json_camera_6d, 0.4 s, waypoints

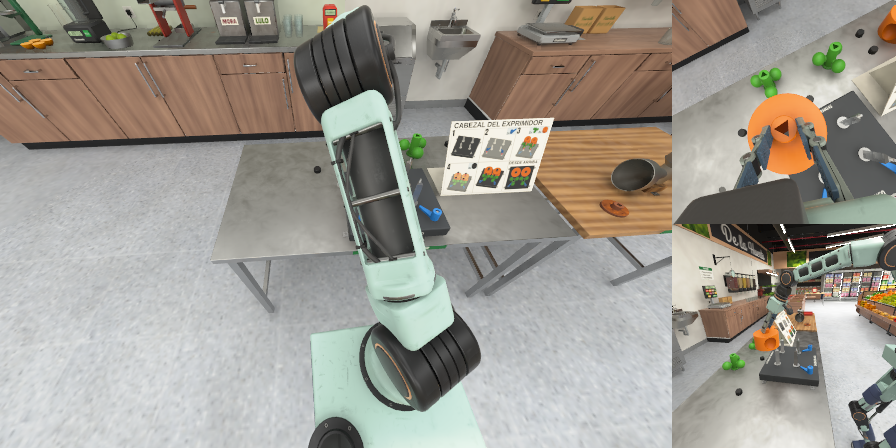R 101 -365 787, 11 12 99, 98 13 -12, 43. Base. Camera 672, 0 -61 -80
{"arm": {"position": [0.101, -0.365, 0.787], "rotation": [0.139, -0.985, 0.105, 0.985, 0.126, -0.122], "gripper": 0.043}, "base": [0.000, 0.000, 0.000]}

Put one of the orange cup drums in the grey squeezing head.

{"arm": {"position": [0.140, -0.326, 0.765], "rotation": [0.231, -0.972, 0.036, 0.960, 0.221, -0.171], "gripper": 0.033}, "base": [0.000, 0.000, 0.000]}
